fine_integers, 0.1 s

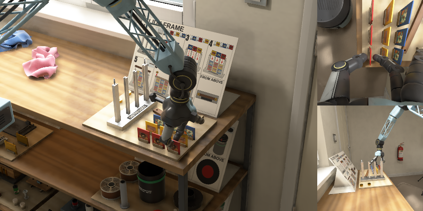R 455 -517 67, 11 19 -98, 99 -10 9, 14, tips 0 -20 176, 30 123 159, 0 17 178, -30 123 159. Camera -780 -1179 1075, 73 42 -53, 48 -88 -3
45514,-51688,6725,-22584,-20626,-3156,1431,0,-2010,17552,3034,12276,15879,0,1750,17761,-3034,12272,15883

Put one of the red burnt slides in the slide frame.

45471,-51626,6102,-22622,-20661,-3140,1448,0,-1983,17565,3034,12520,15641,0,1788,17774,-3034,12517,15643
